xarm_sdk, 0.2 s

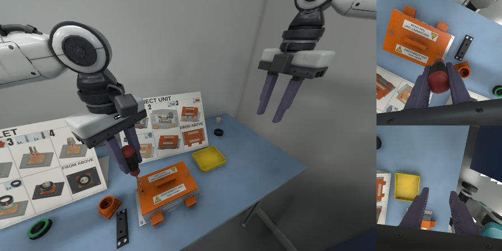R 450 -299 1158, 0 -1 -100, -95 -30 1, 42. L 395 107 1072, 1 0 -100, -76 64 -1, 29. Base. Camera 158 -13 1343, 82 -12 -57, -14 -99 0
right.set_servo_cartesian([450.1, -299.4, 1157.7, 179.7, -0.3, -72.3])
right.set_gripper_position(276)
left.set_servo_cartesian([395.5, 106.7, 1072.4, -179.7, 0.5, -130.2])
left.set_gripper_position(192)
base.move(0.0, 0.0, 0.0)

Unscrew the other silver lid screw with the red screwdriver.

right.set_servo_cartesian([450.2, -299.7, 1157.8, 179.7, -0.3, -72.3])
left.set_servo_cartesian([395.5, 106.7, 1072.4, -180.0, 0.9, -159.2])
left.set_gripper_position(0)
base.move(-0.1, 0.0, 0.0)
